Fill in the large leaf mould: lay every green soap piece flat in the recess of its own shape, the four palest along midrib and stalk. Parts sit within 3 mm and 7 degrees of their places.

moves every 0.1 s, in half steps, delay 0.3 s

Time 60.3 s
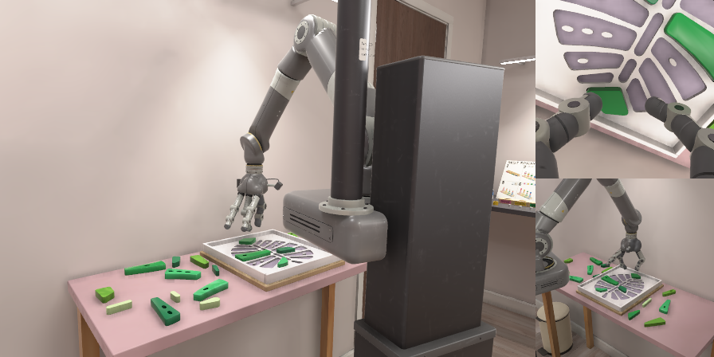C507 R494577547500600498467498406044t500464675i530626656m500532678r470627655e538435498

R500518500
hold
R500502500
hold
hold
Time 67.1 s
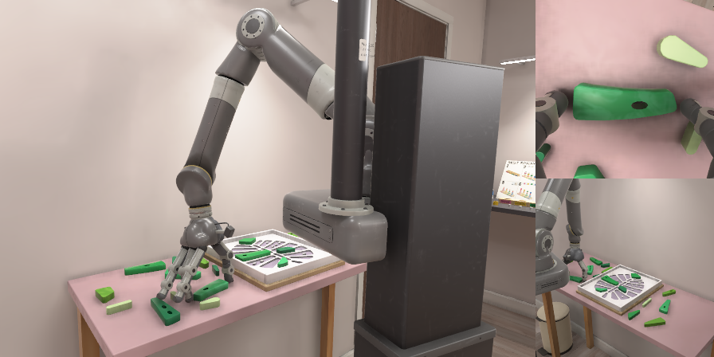C507 R468597465513599489441499419119t500427676i530625657m500570678r470625657e500439471

Ri500501499r500501499
hold
Rt500503500m500497501
Rt500504500
Rt500505500m500496501
Rt500505500m500495501
Rm500494500
Rm500493500
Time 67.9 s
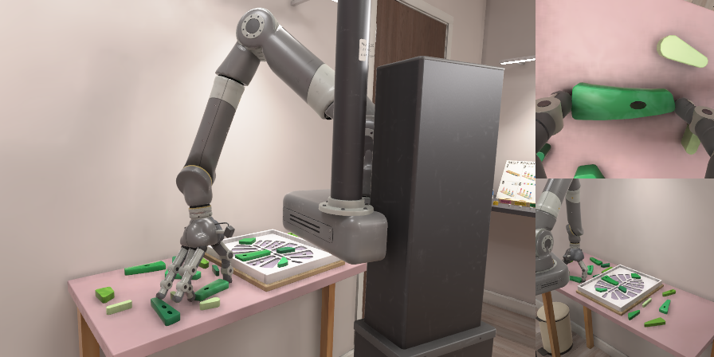C507 R468597465513599490441499419106t500433676i530626655m500563678r470626655e500439471

Rt500503500m500492499
R500498500t500502501
R500488500
R500474500
R502452501500504500500
R502430504500510500500
R507414515500528500500
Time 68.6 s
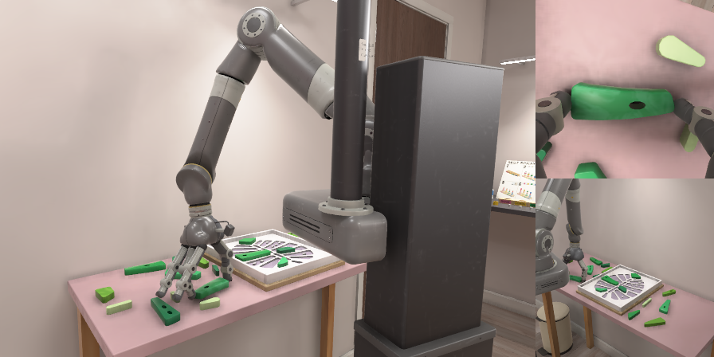C507 R468596465513599489441499419106t500432676i530626655m500561677r470626655e500439471

R511414528498548499500e565448479
R516442542498572499500e551464488
R521474553498590499500
R523492557498598499500
R523498557498600499500
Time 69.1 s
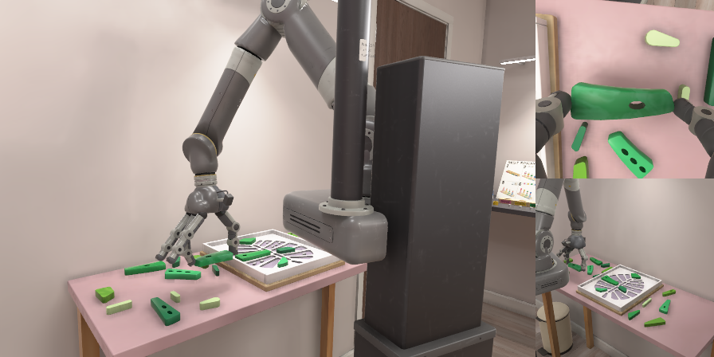C507 R469577468510599487425499434106t500432676i530626655m500561677r470626655e514426466

R523500554500600500500
R523500554500600500500
R523500554500598500500
R523500554500598500500
R523498554500598500500
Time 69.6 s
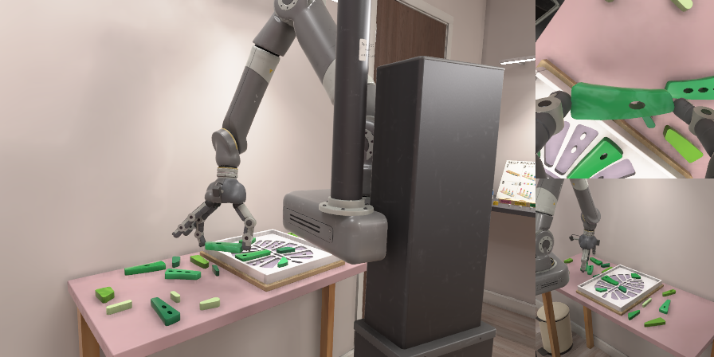C507 R474574483496598483402499520105t500432676i530626655m500561677r470626655e523422468

R523498554501598498500
R521500553503598500500
R519500551503598500500
R519500551500598500500
R518500553500598500500e467506474
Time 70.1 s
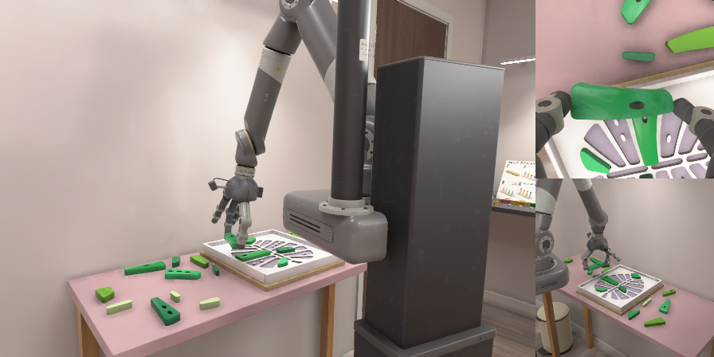C507 R481574500484599495470500596105t500432676i530626655m500561677r470626655e526420467

R520500554501600498500
R518502550503598500500
R517520547503592500500
R514540545501580498500
R510550534501558498500
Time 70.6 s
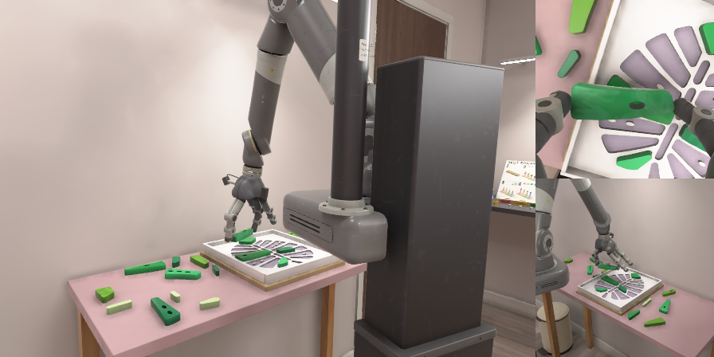C507 R486574514486599508554501584105t500432676i530626655m500561677r470626655e519422461

R506550519501536498500
R507538508503516500500
R503522502503504500500
R498508499
R498502499
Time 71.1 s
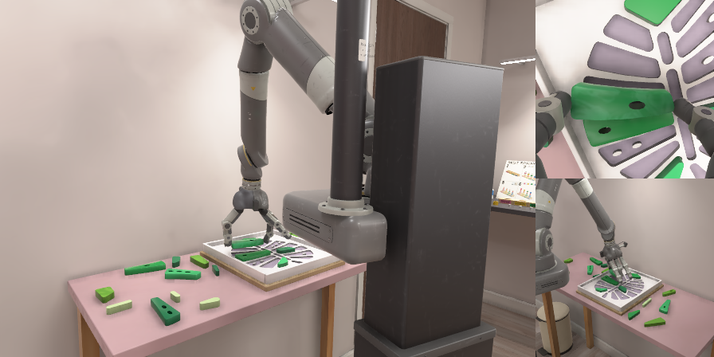C507 R490585524495599516595500531105t500432676i530626655m500561677r470626655e503432462

hold
hold
R500504500499498502500
R500510500
R502512501500498500500
